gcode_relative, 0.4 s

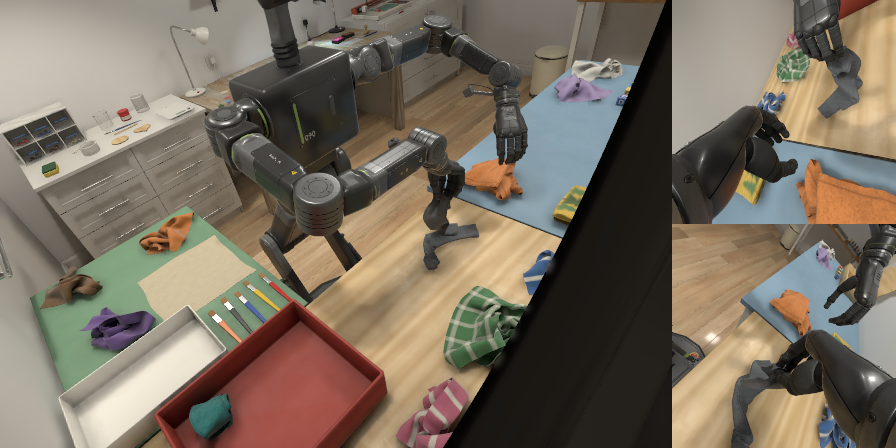R 338 154 954, 1 -8 -100, -10 99 -8, 0, tips 16 43 123, 21 57 126, 4 54 124, -13 51 122, -27 53 109. L 386 384 968, 5 -6 -100, -64 76 -7, 36, tips 15 -22 125, 21 -72 125, 4 -72 126, -13 -73 122, -28 -74 109. Base. Camera 843 -561 1619, -63 44 -64, 68 72 -17

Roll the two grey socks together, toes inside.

T1 G91 G1 X12.9 Y-30.5 Z-29.0 A-1.2 B0.1 C4.3 S0.0
T2 G91 G1 X0.0 Y0.0 Z0.0 A0.0 B0.0 C0.0 S36.0
